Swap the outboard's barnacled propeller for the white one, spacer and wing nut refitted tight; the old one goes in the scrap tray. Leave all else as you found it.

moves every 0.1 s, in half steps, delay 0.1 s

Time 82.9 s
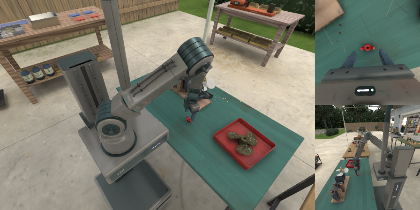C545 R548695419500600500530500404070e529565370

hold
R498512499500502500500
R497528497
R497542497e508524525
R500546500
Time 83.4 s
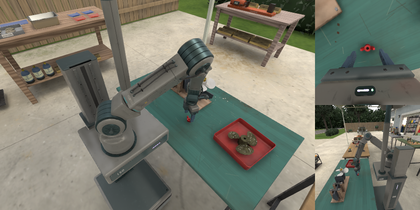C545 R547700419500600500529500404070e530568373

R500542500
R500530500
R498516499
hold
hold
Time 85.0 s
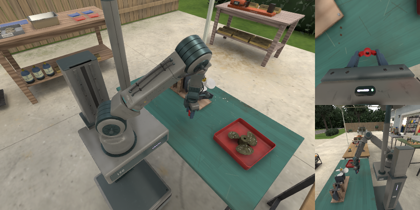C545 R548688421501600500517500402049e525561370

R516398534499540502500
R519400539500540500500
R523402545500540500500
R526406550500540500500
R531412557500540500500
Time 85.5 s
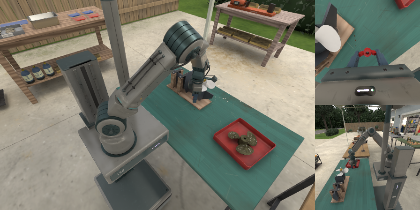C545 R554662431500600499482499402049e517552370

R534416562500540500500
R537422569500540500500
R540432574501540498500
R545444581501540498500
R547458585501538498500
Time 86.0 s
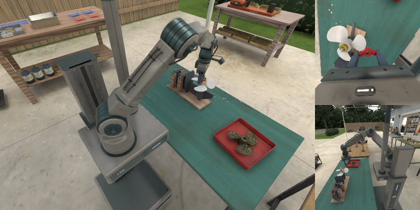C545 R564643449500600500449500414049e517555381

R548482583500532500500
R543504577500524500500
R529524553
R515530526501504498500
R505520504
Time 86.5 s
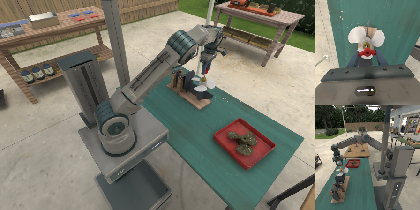C545 R573645465499600499434499424049e521570396

R501506498
R500500500
hold
R498500499500500500490
R497502500
R495506503500502500500
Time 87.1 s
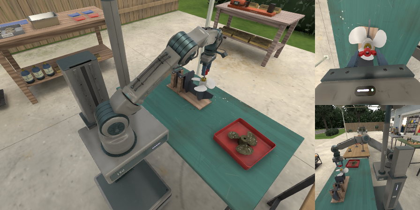C545 R573646465500600500434500425049e521570395

R495510503500508500500
R499510502500516500500
R500510500500526500500
R500512500500534500500
R500514500500538500500
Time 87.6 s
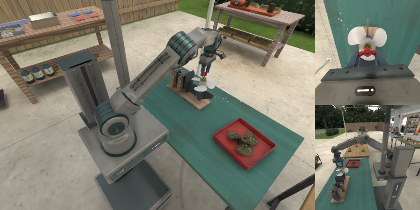C545 R573648465500600499425500434049e521570397

R498512499501540498500
R498516499500540500500
R498520499500540500500
R498520499500538500500
R498514499500540500500
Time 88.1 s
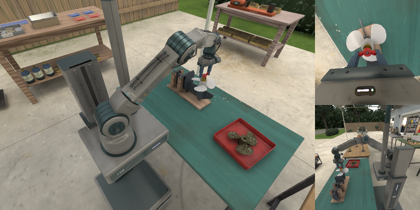C545 R573652465500600500406500465049e520571398

R497504497500550500500
R497504497500562500500
R495504496500568500500
R495504496500566500500
R494504498500542500500
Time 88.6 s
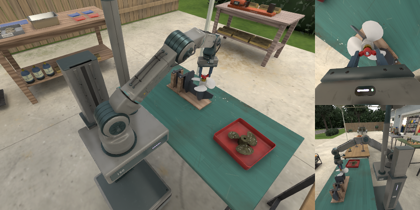C545 R573653466500600500401500513049e518570401

hold
hold
R491504498
R491504498500500500521
hold
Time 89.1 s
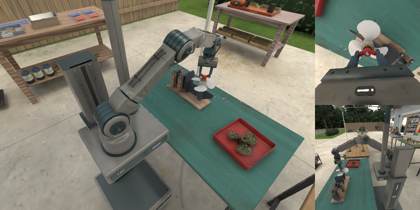C545 R573653466500600500404500526051e518570401

hold
hold
R500498497
R492496481
R478492467
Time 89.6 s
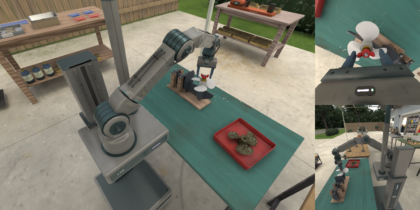C545 R572654464500600499403500526070e517568400

R457492470
R441496487e466454488
R440500510e468470505
R453500529
R474500544
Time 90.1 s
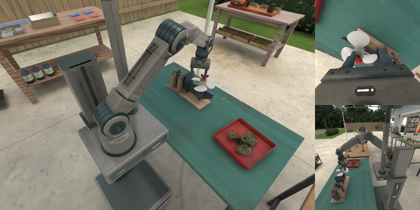C545 R559653463501600500403501526070e511560398

R491500552499494502500
R506500549500480500500
R519502536500468500500
R533502517500462500500
R540500499500460500500
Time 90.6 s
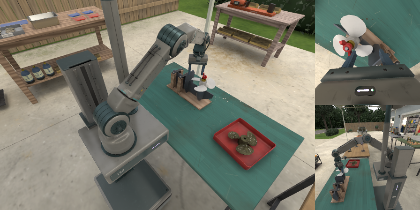C545 R562653473500600499400500507070e514568404

R540500476500460500500
R536500460500460500500
R530500442500460500500
R521500434500460500500
R508500434500460500500
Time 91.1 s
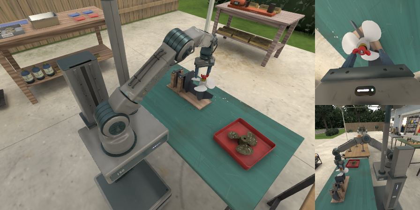C545 R570653462500600500404500472070e519567396

R493500440500460500500
R477498455500460500500
R469498472500460500500
R462500492499460502500
R464500509499460502500
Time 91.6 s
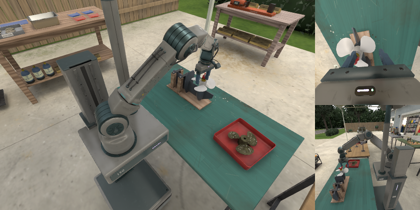C545 R565653453500600500420500440070e518559387

R468500526498460499500
R479500535500460500500
R494500539500460500500
R516502534500460500500
R535500524500460500500
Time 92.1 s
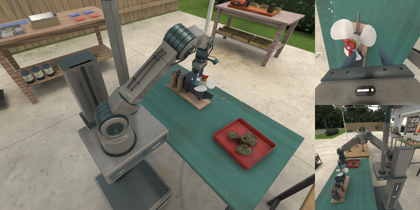C545 R562653460500600500446500416070e519563390

R550500512500460500500
R561500498500460500500
R567502485500460500500
R563500471500460500500
R552500462500460500500
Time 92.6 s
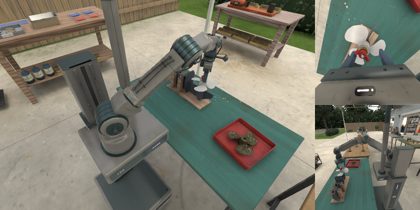C545 R576653459500600500479500402070e526573390

R530500457500460500500
R512500458500460500500
R491500464498460499500
R476500472498460499500
R463500485500460500500
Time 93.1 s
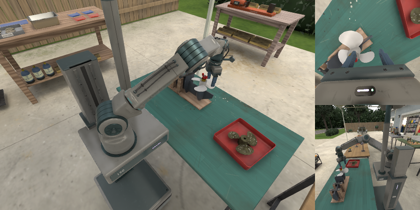C545 R578653450500600499515499401070e528570382

R461500497500460500500
R464500512500460500500
R474500528500462500500
R487500541500472500500
R500500547500484500500
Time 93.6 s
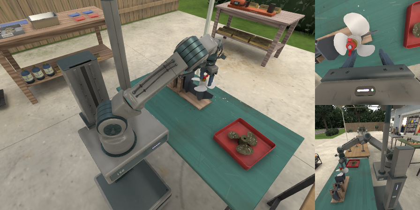C545 R571653454500600500546499411070e528569382

R511500540
R516500528
R507500514
R495500509500500500500
R489500514
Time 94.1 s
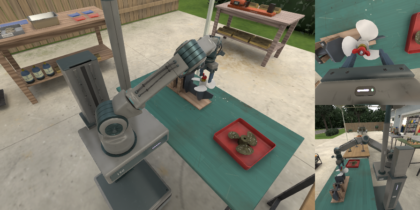C545 R573654460500600499548499412070e528574388

R491500521
R499500520
R507500514
R509500508
hold
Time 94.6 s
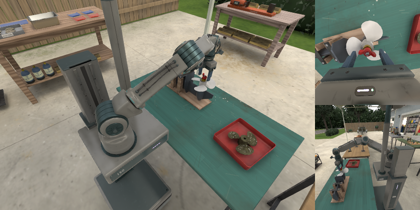C545 R573654465500600499548499412070e528576391

R503500500
hold
hold
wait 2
R500500500500500500471
hold
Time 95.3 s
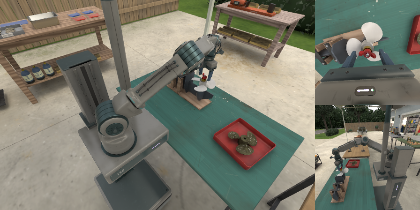C545 R573654465500600499548499412070e528577392

hold
hold
R498500499502504501500
R498500499502524501500
R498500499500550500490
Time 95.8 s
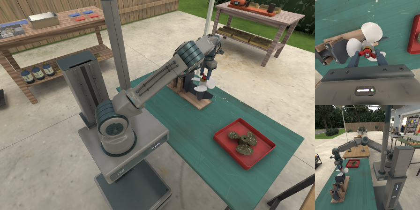C545 R573654465500600499543499410048e528576392

R498500499501578498500
R498500499503596500500
R498500499503604500500
R497500500503606500500
R497500500503606500500
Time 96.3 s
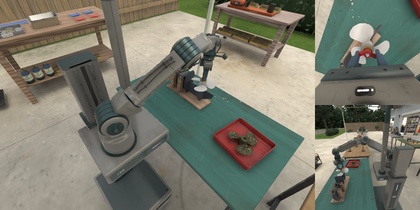C545 R573654465500600499464499407047e525574395

R497500500501606498500
R497500500503606497500
R497500500503602497500
R497500500503588497500
R497500500503570497500
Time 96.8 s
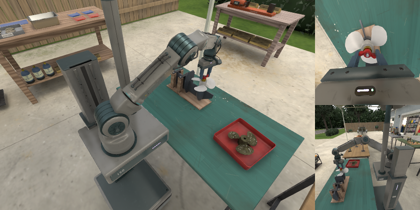C545 R573654465499600499405499469047e521572398

R497500500500540497500
R497500500500516497500
hold
hold
R497500500500518497500
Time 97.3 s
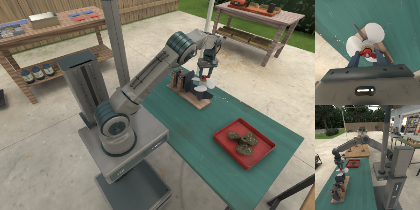C545 R573654465499600500401499487047e520571399

R497500500500540497500
R499500502500562497500
R500500500500572497500
R500500500500568497500
R502500501500556497500
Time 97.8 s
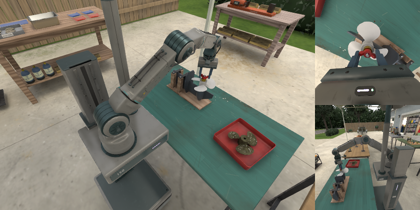C545 R573654465499600500407499536047e518570401

R502500501500532497500
R503500500500512497500
hold
hold
R503500500498520499500
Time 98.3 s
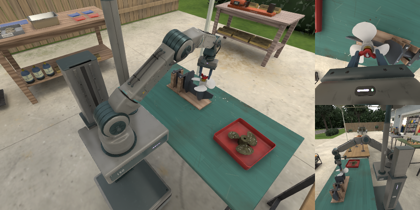C545 R573654465499600500413500550047e518570401

R503500500498542499500
R503500500500562497500
R503500500500574497500
R503500500501570498500
R503500500500556500500
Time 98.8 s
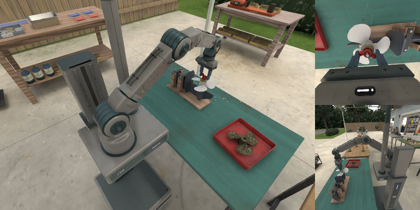C545 R573654465500600500449500586047e515569403

R503498500498532499500
hold
hold
hold
R503498500501520498500
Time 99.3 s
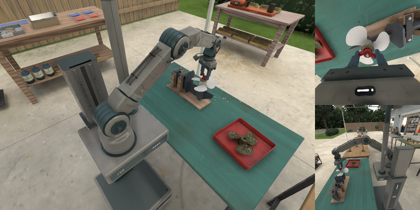C545 R573654465499600500461500592047e515569404

R503498500501542498500
R503500500498562499500
R503500500500572500500
R503498500501570498500
R503498500501556498500
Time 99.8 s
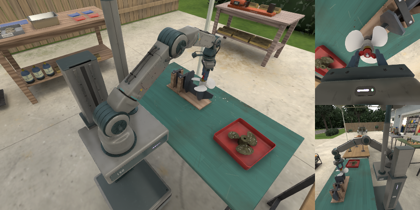C545 R573654465500600500511500599047e513569407

R503498500501532498500
hold
R503498500500502500500
hold
hold
R503498500501518498500
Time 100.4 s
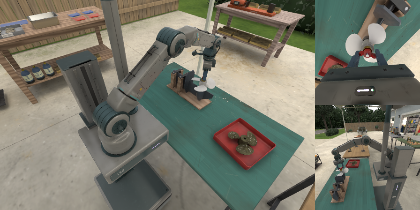C545 R573654465499600500526501597047e512569407

R503498500501540498500
R503498500501562498500
R503498500501572498500
R503498500501568498500
R503498500501554498500
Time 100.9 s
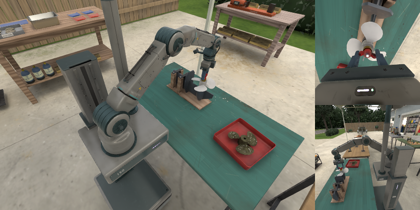C545 R573654465499600500565501576047e510569410

R503498500501532498500
hold
hold
hold
R503498500500518497500
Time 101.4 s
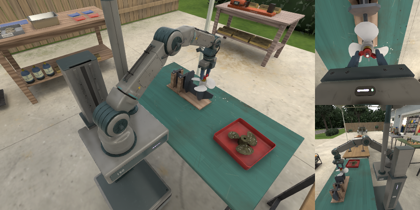C545 R573654465499600500578501562047e509569410

R503498500501540498500
R503498500501562498500
R503498500501572498500
R503498500500568497500
R503498500500556497500
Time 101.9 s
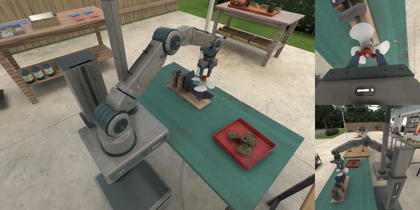C545 R573654465499600500597501523047e507570413

R503498500501532498500
R503498500501512498500
R503498500500502497500
hold
hold
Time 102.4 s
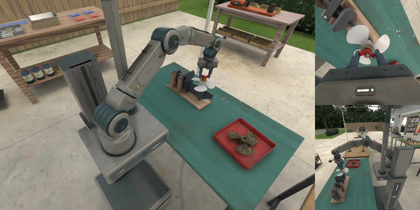C545 R573654465499600500600501502047e507570413

R503498500500518497500
R503498500500540497500
R503498500500562497500
R503498500500572497500
R503498500500568497500
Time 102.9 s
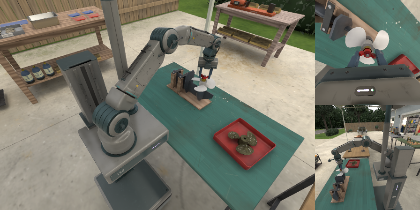C545 R573654465499600500594501465047e505571415

R503498500500554497500
R503498500500532497500
hold
hold
hold
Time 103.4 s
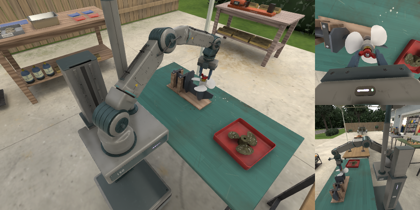C545 R573654465500600500581500442047e504571416

R503498500500500497523
hold
hold
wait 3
R497500500500486500500e496502505
R498500499499460502500
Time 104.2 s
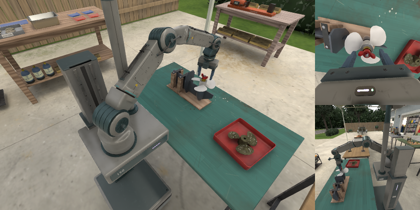C545 R574654465500600500582500442070e504571416

R497500500499432502500
R500500500500410500500
R500500500500398500500
R500500500498392499500
R500500500498392499500
